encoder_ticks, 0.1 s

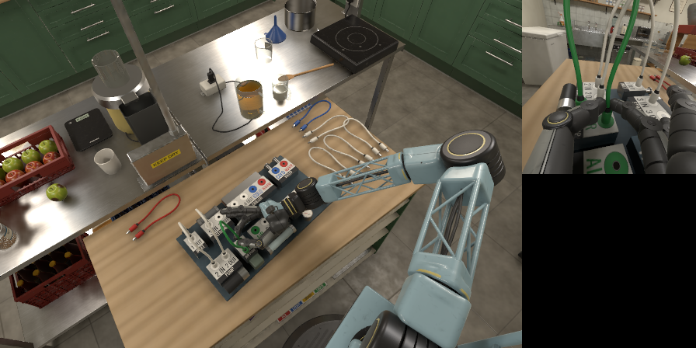R joints 86 87 52 116 11 37 -46, 565 -74 93, 37 90 -24, 93 -36 9, 2, tips 0 -16 174, 30 101 174, 0 9 177, -30 103 172. Torso joints 652. Base. Camera 194 151 1087, 40 -39 -83, -76 -65 -7
3022,3036,2643,3367,2174,2467,1522,2,0,-16,174,30,101,174,0,9,177,-30,103,172,652,0,0,2048

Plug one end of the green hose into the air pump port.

3022,3037,2642,3366,2171,2466,1520,0,0,13,158,30,98,175,0,-38,145,-30,95,176,653,0,0,2048
